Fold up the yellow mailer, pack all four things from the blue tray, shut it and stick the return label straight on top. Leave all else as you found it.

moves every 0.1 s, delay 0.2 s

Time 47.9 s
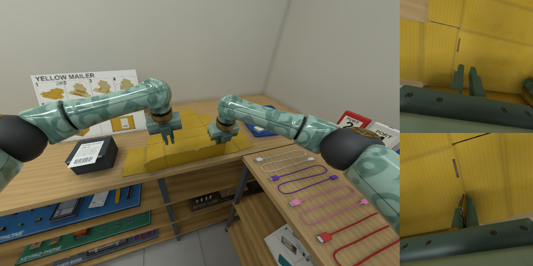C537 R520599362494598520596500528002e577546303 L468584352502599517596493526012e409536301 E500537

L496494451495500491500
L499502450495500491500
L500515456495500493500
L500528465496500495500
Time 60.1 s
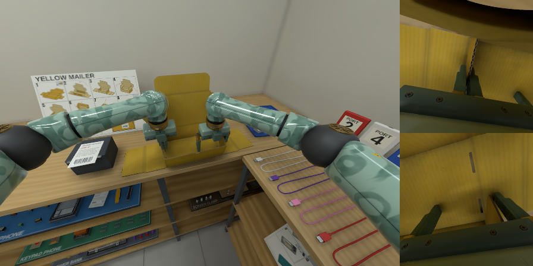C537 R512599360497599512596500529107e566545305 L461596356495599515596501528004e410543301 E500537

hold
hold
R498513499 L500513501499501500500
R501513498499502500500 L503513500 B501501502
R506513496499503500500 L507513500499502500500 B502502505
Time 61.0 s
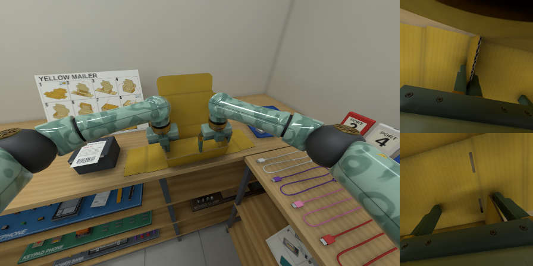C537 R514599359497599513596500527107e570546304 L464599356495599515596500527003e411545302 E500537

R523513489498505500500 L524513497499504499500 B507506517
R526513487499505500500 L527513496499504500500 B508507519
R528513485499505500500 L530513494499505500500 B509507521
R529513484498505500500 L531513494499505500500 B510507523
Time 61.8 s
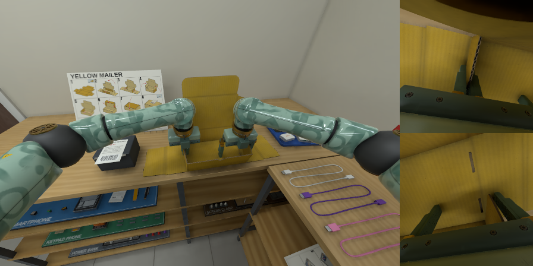C537 R536599350498599513599500516107e593545297 L485599352497599516599500516003e426545306 E500537

R528513481499505500500 L531513491499505500500 B510507524
R527513482499505500500 L530513490499505500500 B509507523
R525513482499505500500 L528513491499505500500 B509507521
R523513483499504500500 L526513491499505500500 B508507520
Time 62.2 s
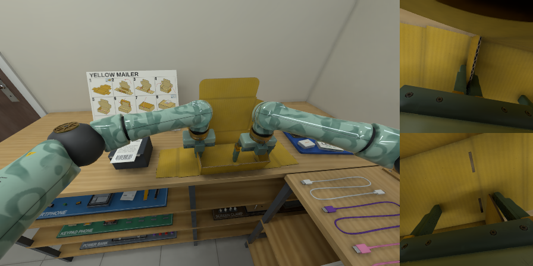C537 R549599342499599513600500509107e606544289 L499599348498599516600500509003e436545306 E500537

R520513484499504500500 L523513491499504500500 B508506518
R517513486499504500500 L520513492499504500500 B507505516
R513513488 L516513493499503500500 B506504514
R510513490499503500500 L513513495499503500500 B504503511
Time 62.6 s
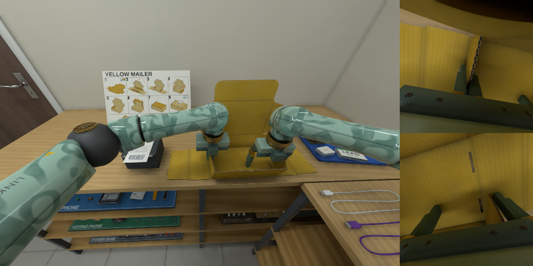C537 R560599335500599513600500503107e615543281 L510599344499599516600500503003e445545306 E500537

R507513493 L509513496 B503503509
R503513495 L506513497499502500500 B503502506
R500513497
hold
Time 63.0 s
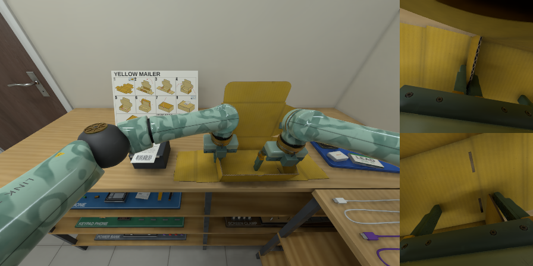C537 R566599331500599513600500499107e620543276 L516599341500599516600500500003e450545305 E500537

R497513500499500500500 L499513501
hold
hold
R511494510500500504460 L499507503499500500490
R523487519501501509460 L498512503499501500500
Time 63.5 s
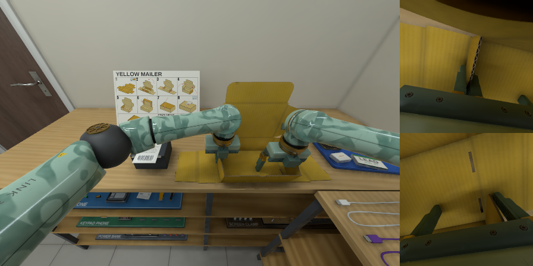C537 R567599330500599513600500499107e621543275 L517599341500599516600500499003e451545305 E500537

R530482526503501513460 L498513503
R528482524503501515460
R527484525503501517461
R527488524503501517500
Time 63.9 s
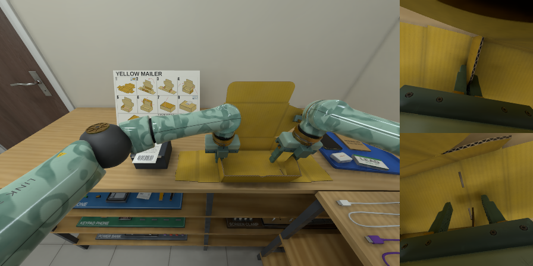C537 R576593337487598514599513498045e624543270 L517599341500599516600500499003e450544305 E500537

R530493521504501517500
R533496519504502517500
R533498518503502517500
R529499520503501516500
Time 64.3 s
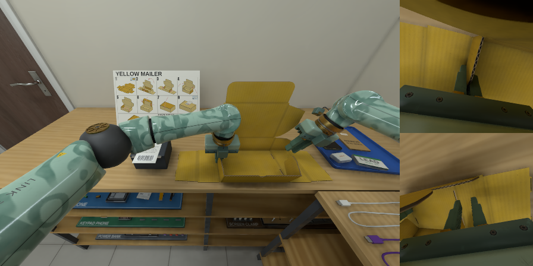C537 R588589346463591519593538498020e626544266 L517599341500599516600500499003e451544305 E500537

R519500524504501516500
R508502529504501517500
R496503531503501517500
R484504530503501516500
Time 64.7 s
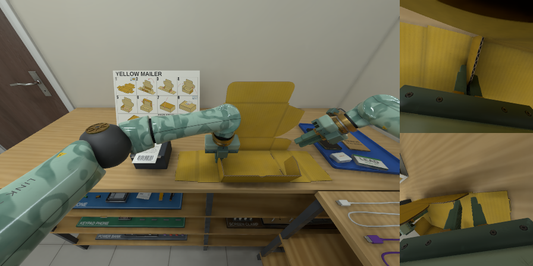C537 R598588354443578524581559499020e625547268 L517599341500599516600500499003e450545305 E500537

R468504522502501512500e482520515
R460505510502501508500
R476504491
R498502476500500499500
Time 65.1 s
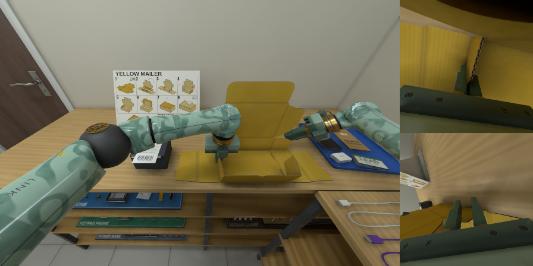C537 R589589364428564528566575501020e617553278 L517599341500599516600500499003e451544305 E500537

R506500471499500497500
R501501474499499496500 L500512501
R494501476498499494500 L500506501
R488501476498498491500 L499500501
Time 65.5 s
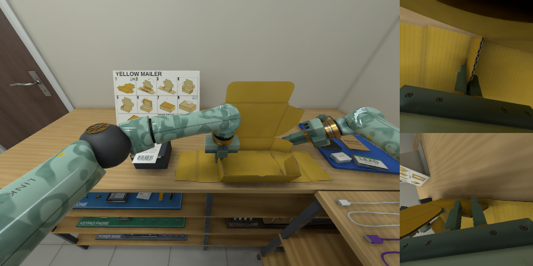C537 R587589355429564528567574501020e623556269 L517599341500599516600500499003e451545305 E500537

R481500479499499489500 L499498501
R475498482500499488500
R472497488502501488500
R472497495504502488500 L501501500
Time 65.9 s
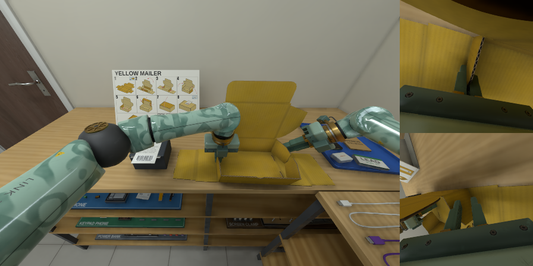C537 R581589346438574527577564500020e628552260 L517599341500599515600500499003e450544304 E500537

R471499502507504488500 L501508500
R470502508508504488500 L502513499
R470503516510504488500 L502514497
R476502523510504487500
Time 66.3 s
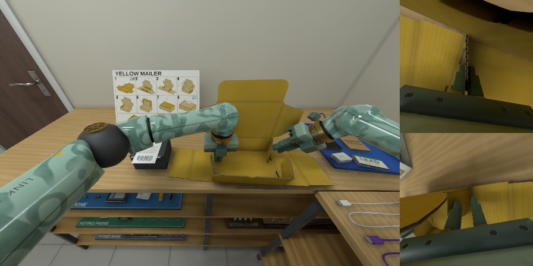C537 R568588345455581537588548500019e628551262 L517599342502599516600498500006e450545305 E500537

R487501517507503492500
R498499507503501497500
R513495490497498503500
R522489477493496505500
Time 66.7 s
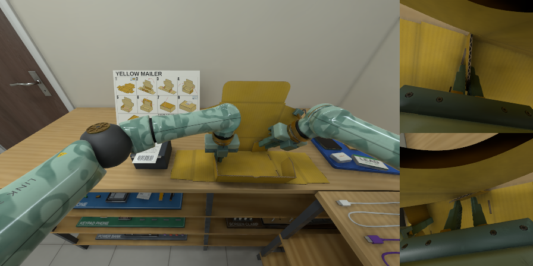C537 R562588351466582546593537501020e624552268 L517599342499599516600501501006e451544305 E500537

R520484479496496499500
R511481489501497490500
R504482496504497485500
R503484498505498485500
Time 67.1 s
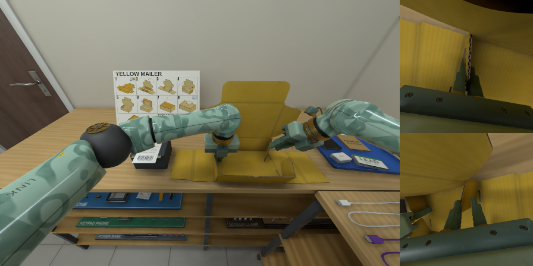C537 R568583343464584541593538503020e628549262 L517599342499599516600501500006e451544305 E500537

R505488497505500485500
R508491495505502485500
R513495492505504485500
R516498490505506487500
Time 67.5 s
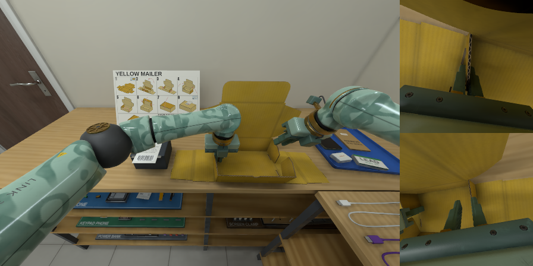C537 R570576342483587547599516507020e628545264 L517599342499599516600501500006e451544305 E500537

R511500493503505492500
hold
hold
hold
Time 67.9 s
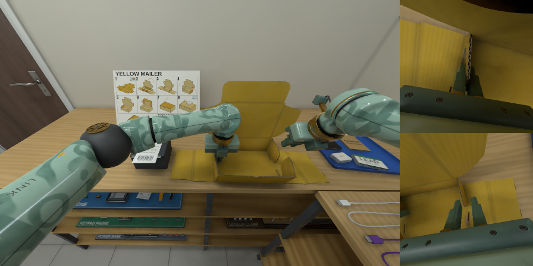C537 R575575338499585553600500501020e628544262 L517599342499599516600501500006e451544305 E500537

R500501501499500500524
hold
hold
hold
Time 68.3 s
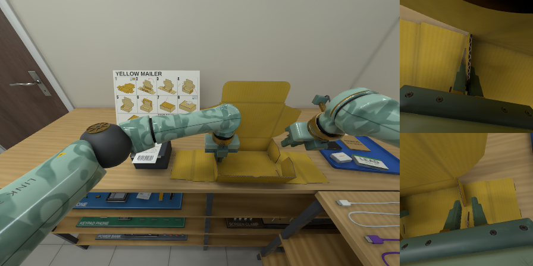C537 R575575338499585552600500501037e628543263 L517599342499599516600501500006e451544305 E500537

R500504500
R495519498500502500500
R490535497500504500500
R490545498e498512502
